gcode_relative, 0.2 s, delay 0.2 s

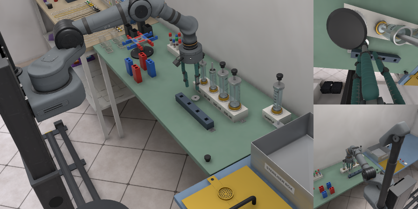R 662 5 96, 1 0 -100, 81 -58 1, 49. Base. Camera -45 -1207 1069, 31 74 -60, 87 -47 -13

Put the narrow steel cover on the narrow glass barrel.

G91 G1 X-0.8 Y0.1 Z-2.4 A-0.1 B-0.2 C0.3 S48.6
